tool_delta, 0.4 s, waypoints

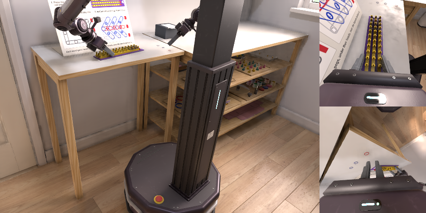R 82 371 1329, -67 73 -14, -5 -23 -97, 14. L -234 396 1182, 51 68 52, 71 1 -71, 50. Base. Camera 1216, 3 51 86, 100 -7 0

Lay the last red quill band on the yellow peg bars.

R512495511500500500495 L491505508499497501501 B499500500
